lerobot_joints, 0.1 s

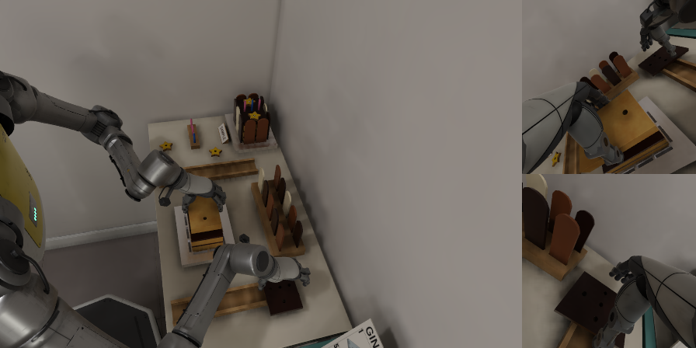R joints 22 30 -37 95 6 -71 56, 653 -252 71, 0 0 -100, 98 -20 0, 104, tips 8 -14 131, 25 116 133, 6 117 133, -11 117 129. L joints 33 28 -67 121 6 -90 68, 514 28 150, 1 2 -100, -98 21 0, 88, tips 10 0 134, 26 -103 136, 7 -104 135, -11 -104 131. Torso joints 928. Base. Camera 314 -623 1105, 34 56 -75, 90 -44 8
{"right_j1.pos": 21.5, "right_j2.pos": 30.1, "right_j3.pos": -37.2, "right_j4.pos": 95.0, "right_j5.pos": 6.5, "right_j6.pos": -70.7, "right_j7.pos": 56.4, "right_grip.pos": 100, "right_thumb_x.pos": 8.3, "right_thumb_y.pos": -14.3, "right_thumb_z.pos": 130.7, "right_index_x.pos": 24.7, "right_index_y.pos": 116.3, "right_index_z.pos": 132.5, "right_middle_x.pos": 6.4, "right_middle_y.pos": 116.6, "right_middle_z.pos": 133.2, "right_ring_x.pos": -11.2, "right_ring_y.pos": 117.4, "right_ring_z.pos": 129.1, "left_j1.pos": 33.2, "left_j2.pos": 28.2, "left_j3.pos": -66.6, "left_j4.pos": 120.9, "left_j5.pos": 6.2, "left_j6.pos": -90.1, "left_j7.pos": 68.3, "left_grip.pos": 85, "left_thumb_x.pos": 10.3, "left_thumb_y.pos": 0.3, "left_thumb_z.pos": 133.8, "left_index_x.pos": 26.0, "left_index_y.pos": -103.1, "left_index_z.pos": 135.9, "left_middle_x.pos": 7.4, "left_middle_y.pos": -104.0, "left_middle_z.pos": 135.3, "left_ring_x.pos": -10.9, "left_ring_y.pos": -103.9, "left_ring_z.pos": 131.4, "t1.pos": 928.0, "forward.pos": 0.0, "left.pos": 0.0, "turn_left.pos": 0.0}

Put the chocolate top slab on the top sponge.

{"right_j1.pos": 21.5, "right_j2.pos": 30.1, "right_j3.pos": -37.2, "right_j4.pos": 95.0, "right_j5.pos": 6.5, "right_j6.pos": -70.7, "right_j7.pos": 56.4, "right_grip.pos": 100, "right_thumb_x.pos": 8.3, "right_thumb_y.pos": -13.6, "right_thumb_z.pos": 131.1, "right_index_x.pos": 24.6, "right_index_y.pos": 115.8, "right_index_z.pos": 132.1, "right_middle_x.pos": 6.3, "right_middle_y.pos": 116.6, "right_middle_z.pos": 133.2, "right_ring_x.pos": -11.2, "right_ring_y.pos": 116.8, "right_ring_z.pos": 129.3, "left_j1.pos": 32.5, "left_j2.pos": 28.1, "left_j3.pos": -67.0, "left_j4.pos": 119.8, "left_j5.pos": 5.4, "left_j6.pos": -88.9, "left_j7.pos": 68.3, "left_grip.pos": 70, "left_thumb_x.pos": 1.3, "left_thumb_y.pos": -14.7, "left_thumb_z.pos": 133.8, "left_index_x.pos": 25.6, "left_index_y.pos": -94.9, "left_index_z.pos": 136.8, "left_middle_x.pos": 7.3, "left_middle_y.pos": -100.7, "left_middle_z.pos": 135.4, "left_ring_x.pos": -10.9, "left_ring_y.pos": -102.0, "left_ring_z.pos": 131.5, "t1.pos": 928.0, "forward.pos": -0.1, "left.pos": -0.1, "turn_left.pos": 0.0}
